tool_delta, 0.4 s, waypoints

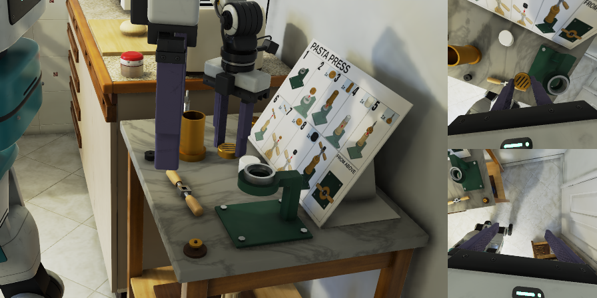R -38 286 599, 0 100 0, 3 0 -100, 128. L 55 525 1047, 0 100 0, 76 0 -65, 45. Base. Camera 658, 4 45 89, 100 -8 0

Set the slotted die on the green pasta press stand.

R500500500 L491544463500500410492 B500500500
